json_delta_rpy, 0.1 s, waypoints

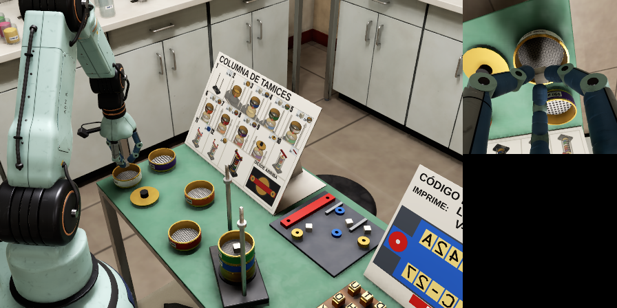R 303 337 78, 1 0 -100, 72 69 1, 14, tips 0 -15 146, 13 7 146, -13 8 146. Base. Camera -131 -763 922, 47 65 -59, 79 -61 -4

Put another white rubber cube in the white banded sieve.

{"arm": {"position": {"x": -0.5, "y": 0.5, "z": -15.0}, "rotation": {"roll": 0.1, "pitch": -0.2, "yaw": 0.4}, "grip": 0.01, "thumb": {"thumb_x": 0.0, "thumb_y": 5.0, "thumb_z": -2.9}, "index": {"index_x": -5.4, "index_y": -3.6, "index_z": -3.0}, "middle": {"middle_x": 5.0, "middle_y": -4.0, "middle_z": -2.0}}, "base": {"forward": -0.1, "left": 0.1, "turn_left": 0.0}}
